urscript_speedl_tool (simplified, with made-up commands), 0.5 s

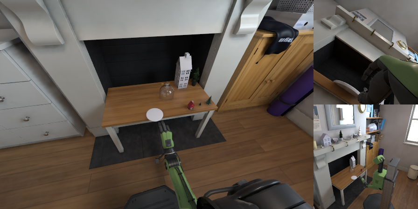R 26 597 405, -21 16 96, -4 -99 16, 32, tips 15 24 124, 23 70 126, 6 70 125, -10 40 66. Base. Head -14 45. Camera 606, 0 70 71, 100 0 0

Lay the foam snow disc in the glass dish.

speedl(in_tool([0.033, -0.005, 0.021, -0.28, -0.06, 0.02]), a=5)
rq_move(170)
set_thumb([0.000, 0.000, 0.000])
set_index([0.000, 0.000, 0.000])
set_middle([0.000, 0.000, 0.000])
set_ring([0.000, 0.000, 0.000])
set_base([0.000, 0.000, 0.000])
set_head([0.00, 0.00])
